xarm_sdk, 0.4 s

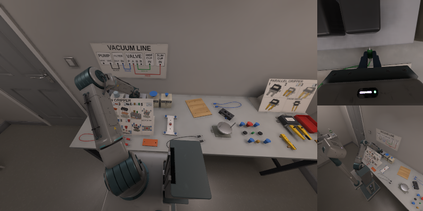R 153 -557 49, 0 -16 -99, -100 -1 0, 14. Base. Head -87 48. Camera -72 71 788, 3 -66 -75, -100 -5 0
arm.set_servo_cartesian([153.0, -556.7, 49.3, 179.9, -9.2, -89.4])
arm.set_gripper_position(106)
base.move(0.0, 0.0, 0.0)
head.move(-87.0, 48.4)

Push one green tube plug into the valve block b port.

arm.set_servo_cartesian([153.4, -562.8, 47.7, 180.0, -10.8, -89.8])
arm.set_gripper_position(0)
base.move(0.2, 0.0, 0.0)
